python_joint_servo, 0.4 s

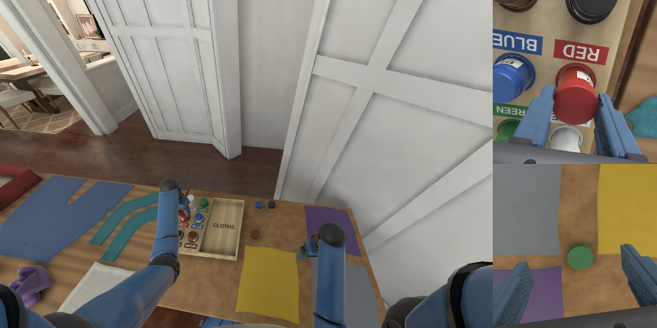R joints 16 -14 128 0 -114 -16, 337 -285 119, 0 0 -100, 0 100 0, 94. L joints 11 22 79 0 -101 -21, 574 312 86, 0 0 -100, 18 98 0, 43. Torso joints 725. Base. Camera 131 -3 874, 71 -3 -70, -4 -100 0
right.servo_j([0.279, -0.244, 2.238, 0.004, -1.982, -0.278])
right.gripper.move(0.094)
left.servo_j([0.199, 0.392, 1.378, 0.005, -1.761, -0.374])
left.gripper.move(0.043)
torso.move(0.725)
base.move(0.000, 0.000, 0.000)

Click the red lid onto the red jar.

right.servo_j([0.280, -0.245, 2.237, 0.004, -1.980, -0.278])
left.servo_j([0.200, 0.388, 1.372, 0.006, -1.750, -0.375])
left.gripper.move(0.033)
